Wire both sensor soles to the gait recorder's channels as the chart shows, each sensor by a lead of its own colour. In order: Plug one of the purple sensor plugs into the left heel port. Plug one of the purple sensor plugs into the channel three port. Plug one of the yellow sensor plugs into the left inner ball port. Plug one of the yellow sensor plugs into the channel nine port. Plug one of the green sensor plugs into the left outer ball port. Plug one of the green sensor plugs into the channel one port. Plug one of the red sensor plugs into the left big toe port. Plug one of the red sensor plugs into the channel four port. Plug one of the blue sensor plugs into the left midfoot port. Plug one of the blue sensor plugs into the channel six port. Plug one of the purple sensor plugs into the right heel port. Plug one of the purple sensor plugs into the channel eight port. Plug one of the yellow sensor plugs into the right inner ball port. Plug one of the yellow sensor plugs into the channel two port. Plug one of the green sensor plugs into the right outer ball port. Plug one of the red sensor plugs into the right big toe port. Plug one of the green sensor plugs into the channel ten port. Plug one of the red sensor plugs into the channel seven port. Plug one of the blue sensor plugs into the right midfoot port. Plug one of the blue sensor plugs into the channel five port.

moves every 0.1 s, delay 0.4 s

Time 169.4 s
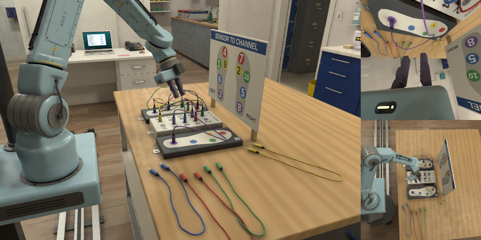C524 R503577477539588471560500580024e430479461

R543503473510500512500e542515483
R542503473509500512500e545517478
R542502473509501511500
R544503473510501512500
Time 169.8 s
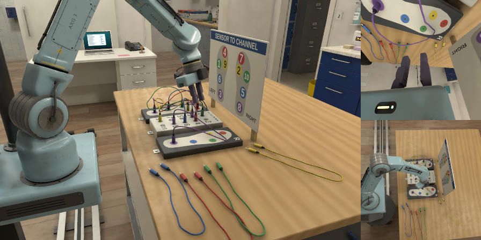C524 R520578467523595481562500579024e446481455

R543505473510501512500
R542511476510501511500
R541519479510501511500
R538530485510501512500
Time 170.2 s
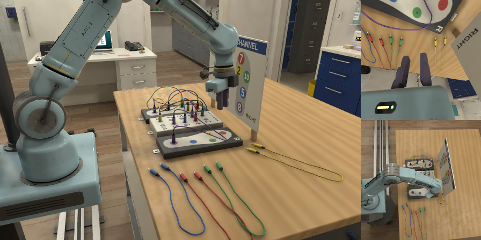C524 R538579455506600495563500578024e465489447

R532538492510501512500
R526541497509501510500
R522540499508501508500
R517533501505500505500
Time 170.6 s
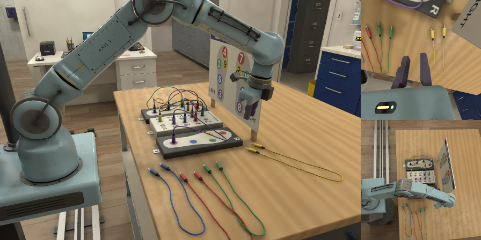C524 R557583445488599510564500577024e487506436

R515529500
R509517500
R503507500
hold
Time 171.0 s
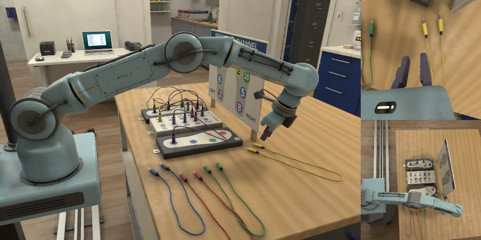C524 R569599443473593523565500576024e504534428

hold
R494501509500499501500
R487502518501498501500
R482504525501496501500
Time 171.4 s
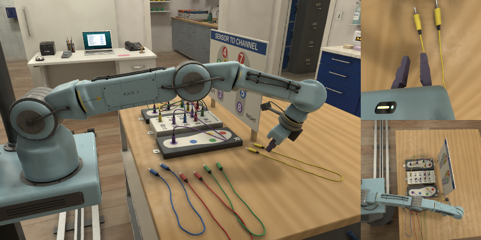C524 R573607442471592525564500576024e508548426

R480507526501496502500
R483513521501496502500
R488517513501497501500
R493517506
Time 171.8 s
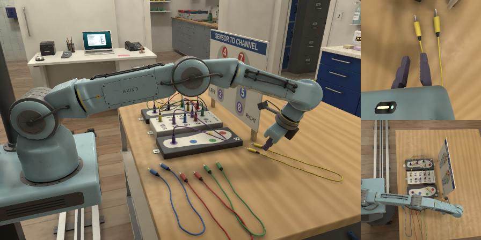C524 R571608446470592525563500577024e507544429

R495515504
R497511502
R499507500
hold
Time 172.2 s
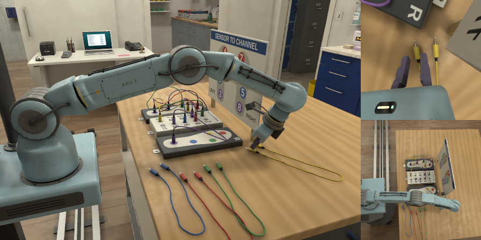C524 R563613455466591525559500581024e504540434

R500503500
R501503500500500500477
hold
hold
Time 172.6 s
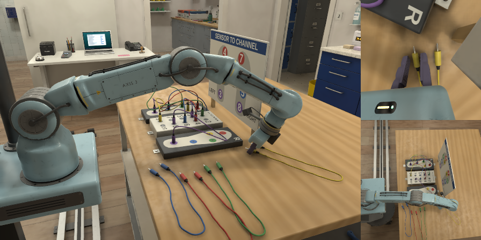C524 R562618456466591525559500581024e505541435

hold
hold
hold
hold
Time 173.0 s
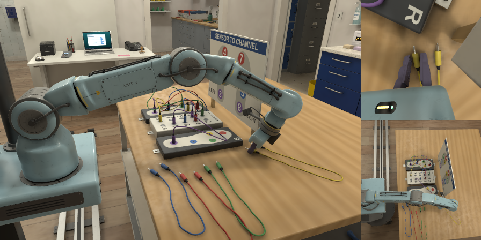C524 R562618456466591525559500581013e505541435

hold
R501499500500504500500
R501496500500509500500
R500494500500513500500
R500494500500515500500
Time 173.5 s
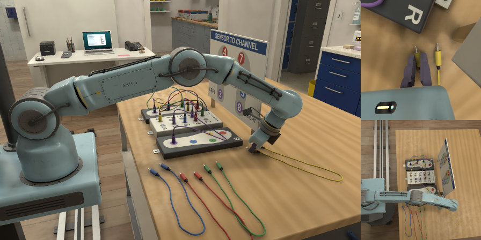C524 R562618456466591525559500581011e505541435

R501496499500516500500
R500498498500517500500
R500500497500517500500
R500502498500516500500
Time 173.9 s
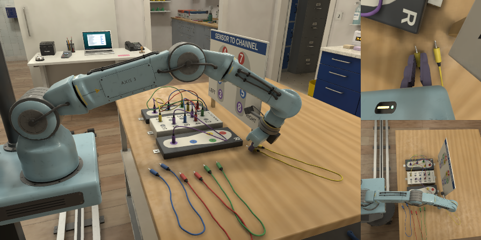C524 R562616456470591529570500571011e504538434

R501505499500513500500
R500507499500509500500
R500505499500505500500
hold
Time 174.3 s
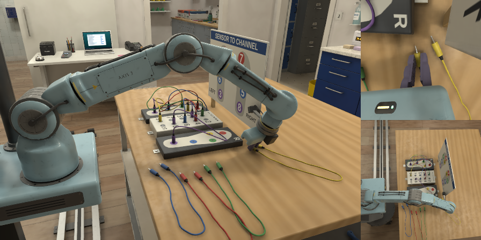C524 R562616455478591536586500551011e502532433

hold
hold
R501500500500501501510
R501500500500501501506
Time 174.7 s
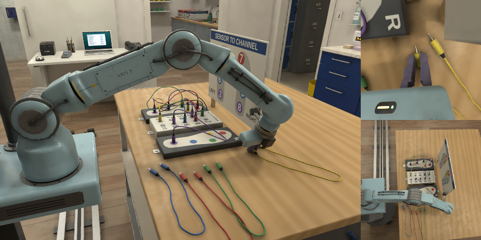C524 R562618455483591539591499542011e501530433

hold
hold
R501500500503501503500
R502499500510501507500
R502498500516501509500
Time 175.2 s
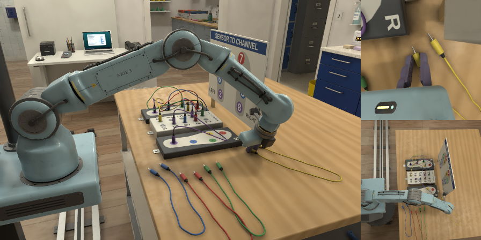C524 R562618455484591539591498541016e501529433

R504498499518501510500
R504498498518502511500
R504499498519503513500
R501500498519502512500
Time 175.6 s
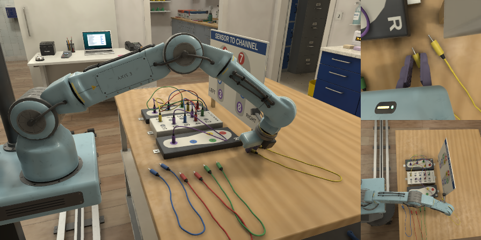C524 R562617455480586547591498542017e502531430

R500499499519501511500
R500500499515500508500
R500503500
R499502501
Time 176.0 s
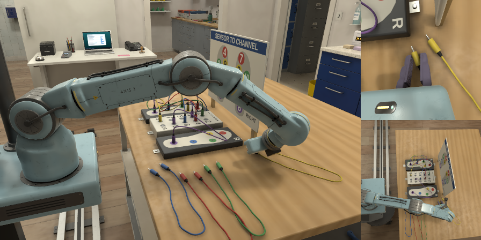C524 R564617455470568567591499541017e507542420

hold
hold
R500503501500500500492
R500503501500500500492
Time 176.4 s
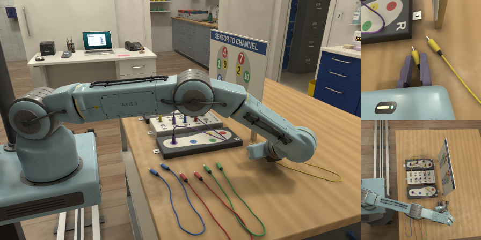C524 R564617454465554577591500541017e509552413

R500503501500500500492
R500503501500500500494
R500503501500500500494
R500503501500500500495
hold
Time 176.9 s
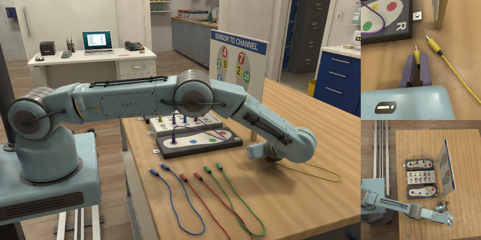C524 R564617454465553577591500541012e509553413

hold
hold
hold
R496496492
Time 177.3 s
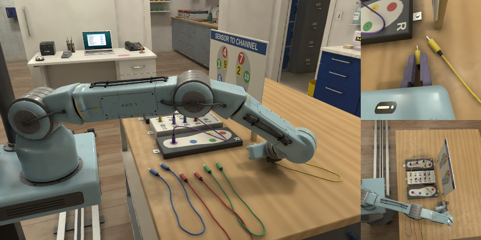C524 R564617454465552578591500541011e509553413

R493489484499500499500
R490478482496501498500
R488472486492502497500
R487468490488504495500
R488469494485505494500
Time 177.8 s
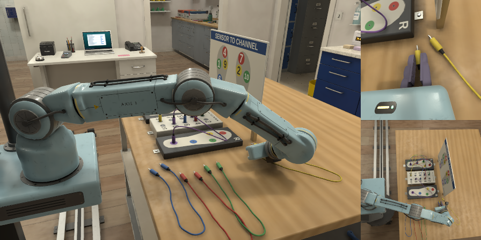C524 R562616452465553578591500541011e509552412

R488470497483505494500
R489471498483505495500
R489470499483505495500
R488469501482505495500
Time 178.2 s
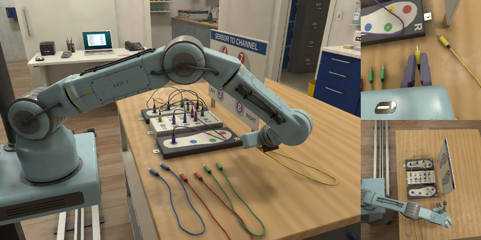C524 R557604446473565571593499536011e504532411

R486472504482505495500
R484473508482505495500
R483478514483505496500
R483483519482506497500
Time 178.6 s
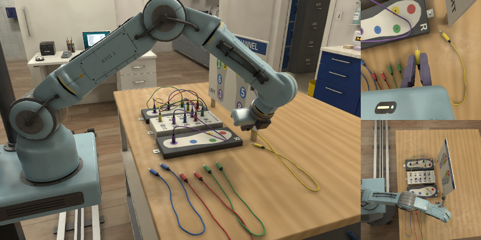C524 R553592446483581557596500530011e492510421

R483490523482506497500
R483495526482505497500
R483499526482505497500
R483500527482505498500
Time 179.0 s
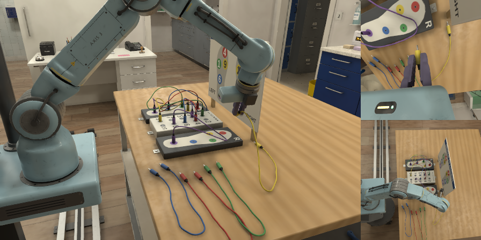C524 R545580450494595532598500521011e478495433

R483501527482505498500
R484504527482505498500
R485510526482506499500
R486516522482506499500
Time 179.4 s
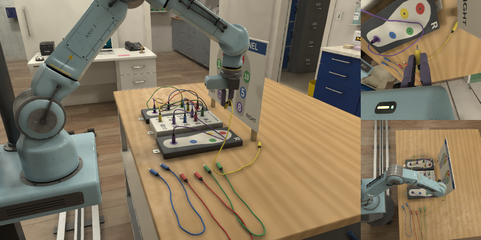C524 R538578461499600506599500513011e467491449

R489523516482505500500
R492528510483505500500
R496532504483504500500
R498532500484502500500
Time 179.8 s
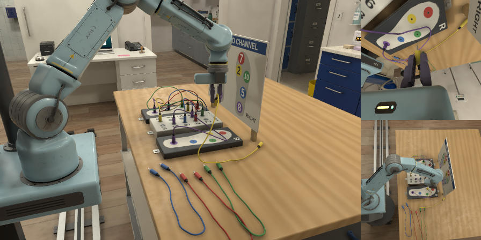C524 R531581472501598479600500504011e459495466

R500529498489501500500
R500523499494500500500
R500512499
hold
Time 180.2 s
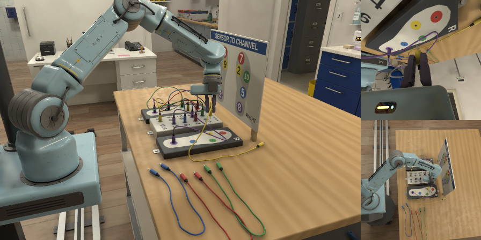C524 R528592476499590457600500498011e458508482

hold
hold
hold
hold
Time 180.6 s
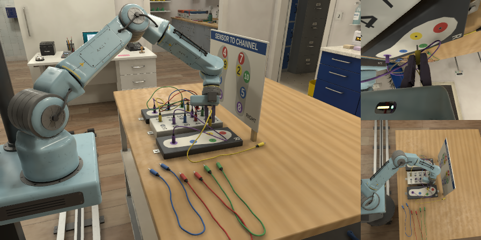C524 R528601476499585447600500497011e459517488

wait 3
R500505500
R500510500
R500511500
R500509501
R500508500
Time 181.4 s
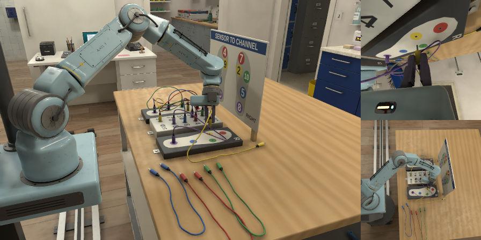C524 R528601476499585447600500497011e459517488

R501508500
R500508500
R500510500
R500512500
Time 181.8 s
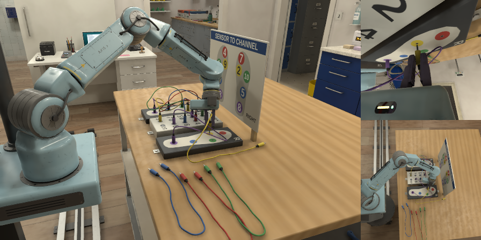C524 R528606476499585447600500497011e460520489

R500511500
R500511500
R500506499
R500503499
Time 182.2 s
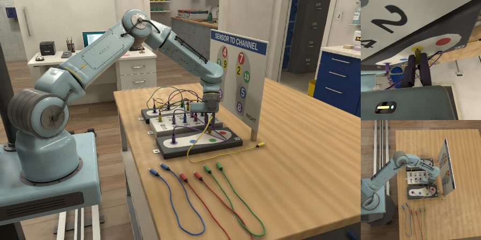C524 R528609476499585447600500497011e461522490

R500500499
R500499499
hold
hold
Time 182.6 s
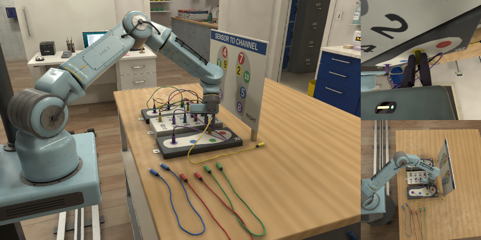C524 R528610476499584446600500497011e461523490

hold
hold
R500499500500500500512
hold
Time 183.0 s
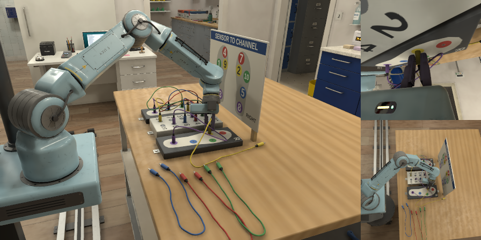C524 R528610476499585447600500497011e461522490

hold
hold
R500498500
R502491501
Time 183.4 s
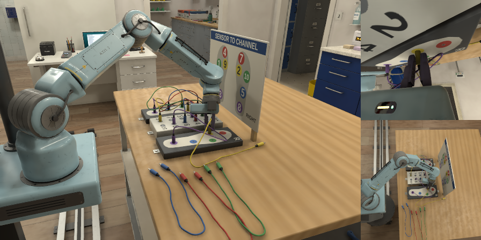C524 R528610476499585447600500497014e461522490

R504482502
R502473502
R500467500
R499464500502501500500
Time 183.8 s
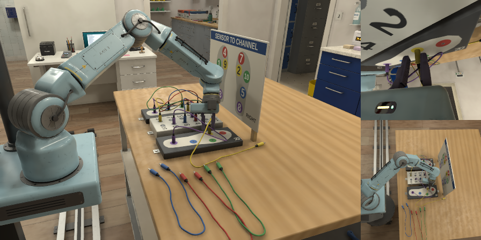C524 R528609476499585447600500497023e461522490

R498467500505503500500
R498476501510505500500
R499484502514506499500
R500488502516507498500
